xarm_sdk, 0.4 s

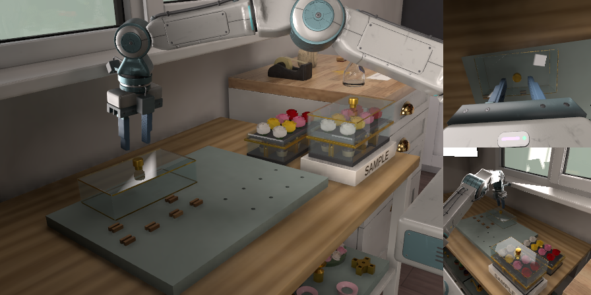R 704 335 148, 14 0 -99, -7 -100 -1, 45. Base. Camera -43 949 480, 59 -72 -35, -78 -62 -4
arm.set_servo_cartesian([703.8, 335.0, 148.5, -179.4, -8.1, -4.1])
arm.set_gripper_position(351)
base.move(0.0, 0.0, 0.0)

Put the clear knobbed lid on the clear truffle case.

arm.set_servo_cartesian([700.7, 337.4, 106.1, -179.5, -8.1, -4.1])
